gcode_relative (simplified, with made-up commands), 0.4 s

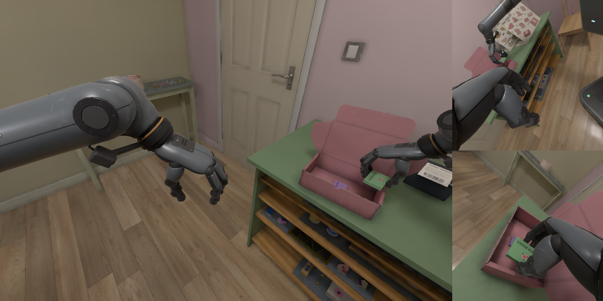R 550 -480 923, 0 0 -100, 78 62 0, 44, tips 18 15 124, 26 75 125, 6 75 125, -15 75 121. L 405 49 1021, -1 0 -100, 0 100 0, 50, tips 17 -14 123, 27 -80 125, 6 -81 124, -16 -80 121. Base. Camera 138 -3 1316, 82 -2 -57, -3 -100 0

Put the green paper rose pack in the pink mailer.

T1 G91 G1 X54.0 Y42.6 Z-22.9 A0.2 B0.0 C-1.8 S28.9
T2 G91 G1 X0.0 Y0.0 Z0.0 A0.0 B0.0 C0.0 S50.4
